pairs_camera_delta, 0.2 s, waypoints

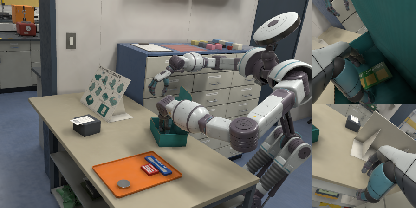R 17 -76 2069, -15 94 31, -91 0 -42, 50, tips 21 23 153, 30 93 155, 6 94 154. L 52 170 1722, -2 93 36, 16 36 -92, 91, tips 21 -2 153, 34 -114 155, 9 -114 155. Base. Camera 759, 9 -94 -33

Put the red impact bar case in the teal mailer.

R: grip=-1 thumb thumb_x=+0 thumb_y=+0 thumb_z=+0 index index_x=+0 index_y=-1 index_z=+0 | L: position x=+1 y=-11 z=-4 grip=-1 thumb thumb_x=+0 thumb_y=+0 thumb_z=+1 index index_x=-1 index_y=+0 index_z=+0 middle middle_x=+0 middle_y=+1 middle_z=+0 | base forward=+0 left=+0 turn_left=+0.0
